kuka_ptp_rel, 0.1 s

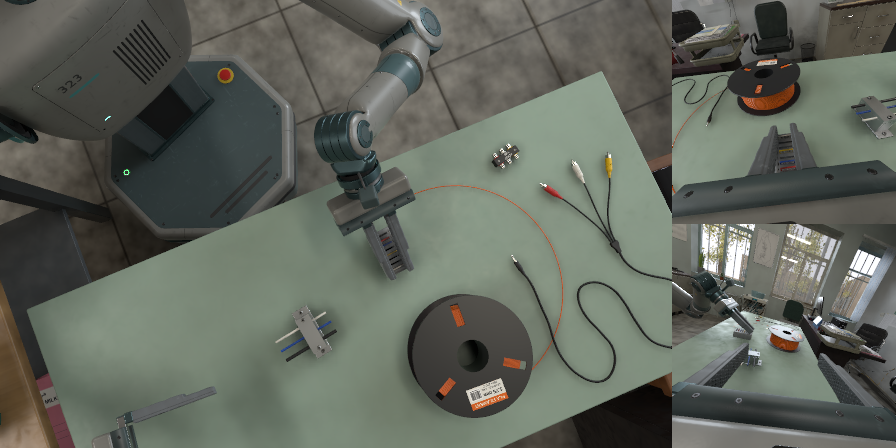R joints 45 76 -48 109 152 -35 96, 605 -285 157, 45 88 -15, 89 -43 15, 128. L joints 42 29 -45 134 -160 92 44, 627 91 47, 77 -26 -58, -32 -95 0, 23. Torso joints 561. Camera 563 3 953, -7 7 -99, 72 70 0

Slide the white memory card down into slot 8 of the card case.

L: PTP_REL {A1 0.08, A2 -0.04, A3 0.00, A4 -0.05, A5 0.03, A6 0.05, A7 -0.04}
L: GRIP(36.7)
